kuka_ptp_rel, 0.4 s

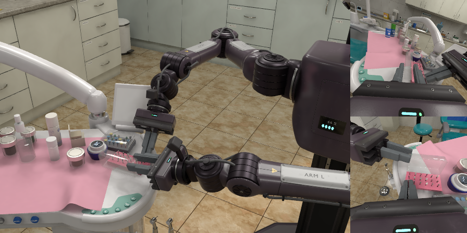R joints 90 133 -88 131 -42 13 76, 383 -455 31, 75 18 -63, 29 -95 7, 2. L joints 75 -17 -85 59 -15 7 81, 459 -432 62, 6 -98 -20, -98 -10 19, 25. Torso joints 552. Camera 1020 26 611, -74 -45 -50, -52 85 0

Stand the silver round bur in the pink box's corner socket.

R: PTP_REL {A1 -0.08, A2 -0.14, A3 -0.47, A4 -0.17, A5 0.37, A6 -0.18, A7 -0.26}
R: GRIP(3.1)
L: GRIP(21.2)
